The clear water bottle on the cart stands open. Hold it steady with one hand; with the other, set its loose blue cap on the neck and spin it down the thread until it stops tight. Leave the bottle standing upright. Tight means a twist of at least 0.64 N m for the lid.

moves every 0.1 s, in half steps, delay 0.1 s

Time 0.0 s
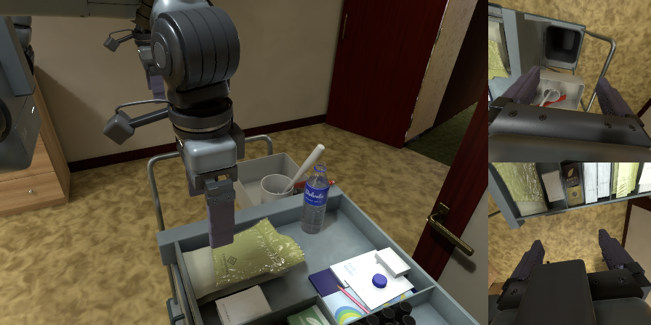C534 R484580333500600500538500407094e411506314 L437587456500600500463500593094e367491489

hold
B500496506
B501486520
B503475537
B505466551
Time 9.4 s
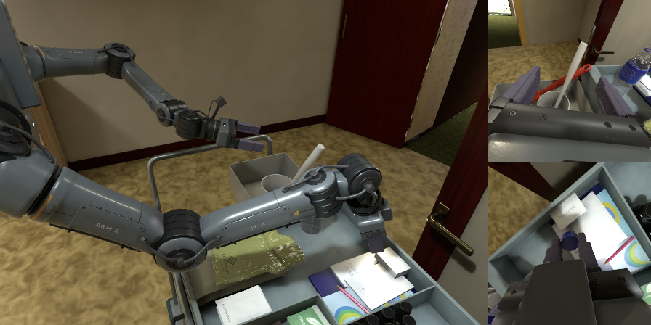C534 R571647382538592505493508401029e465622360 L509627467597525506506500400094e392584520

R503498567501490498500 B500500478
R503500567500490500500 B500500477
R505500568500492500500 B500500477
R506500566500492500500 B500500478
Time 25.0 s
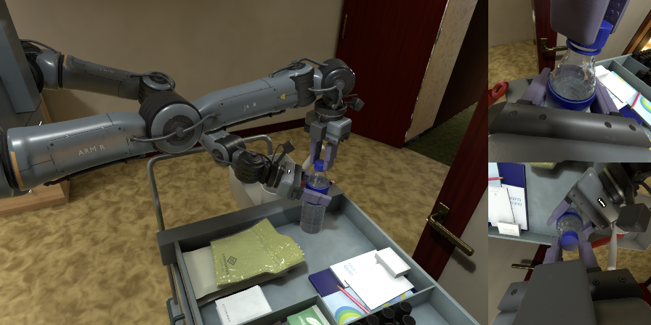C534 R543618419500600500432500573029e463571384 L551639418595525482482500402069e431593478

hold
hold
L498502499
R499498502
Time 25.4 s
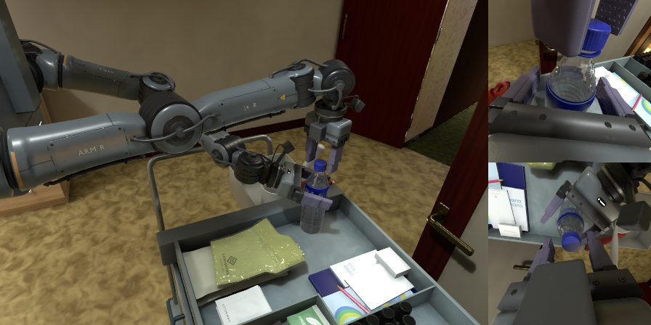C534 R543618419500600500433500575056e463571384 L551639418596525484484500401094e431594478

R499490502 L487498502
R500480500 L470492506
R500462500 L445486510
R500446500 L424480515
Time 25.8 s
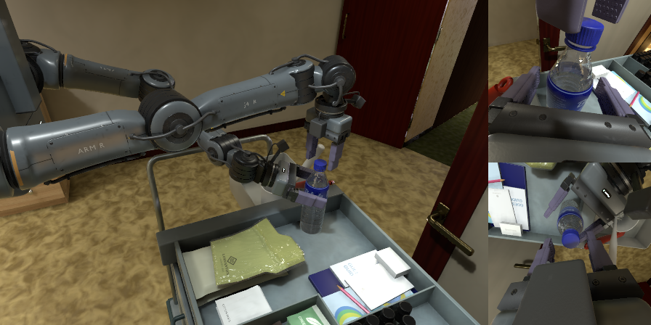C534 R543615419500600500433500575056e463569384 L546638419596525485484500401094e430593482

R499438502 L414476515
R500438500 L414478513
R500448500 L428480512
R500462500 L443484509
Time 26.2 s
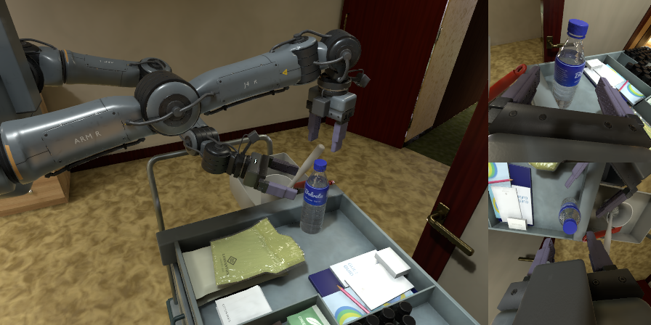C534 R543602419500600500433500575056e463561383 L528633422596525484484500401094e425589497

R500474500 L462490505
R500484500 L478494503
L491498501
L497500501
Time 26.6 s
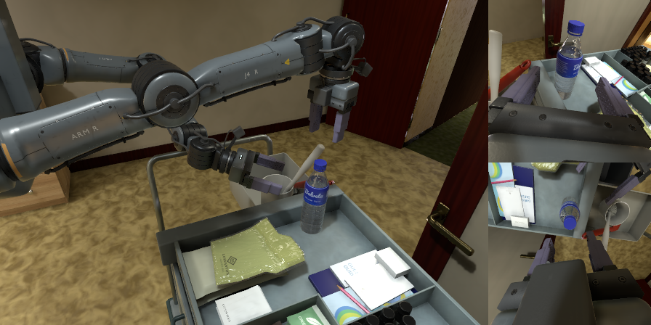C534 R543597419500600500433500575056e463556382 L520631423596525484484500401094e422587503

L500500500
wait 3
R500498500
hold
hold
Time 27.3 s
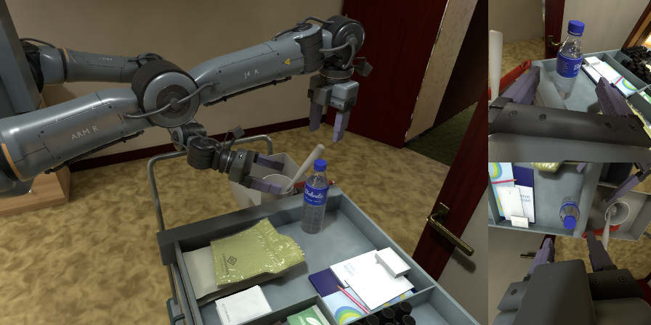C534 R543597419500600500433500575056e463556381 L520631423596525484484500401094e422587503

hold
hold
hold
hold
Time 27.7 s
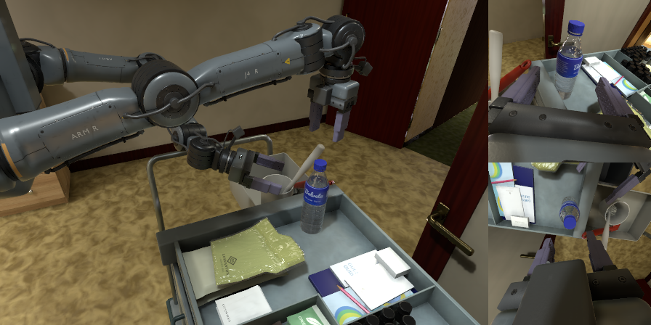C534 R543597419500600500433500575056e463556381 L520631423596525484484500401094e422587503

hold
hold
hold
hold
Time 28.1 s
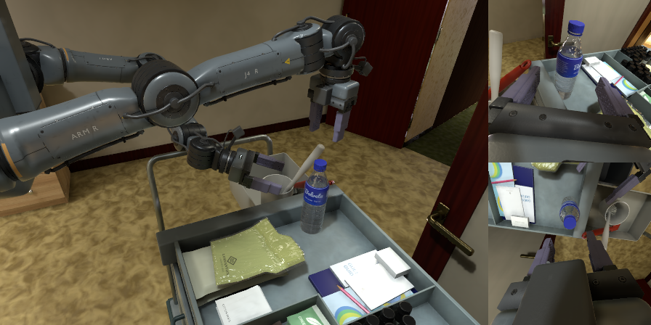C534 R543597419500600500433500575056e463556381 L520631423596525484484500401094e422587503

done
